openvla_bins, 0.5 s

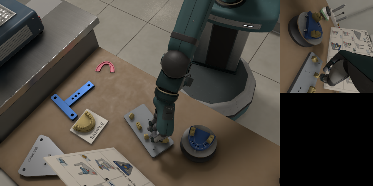R 35 122 787, -44 47 77, 16 88 -44, 3, tips 16 33 123, 16 57 123, 6 43 73. Camera 797, -9 -52 -85

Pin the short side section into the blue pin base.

117 127 131 132 109 123 28 128 128 127 129 128 128 128 128 128
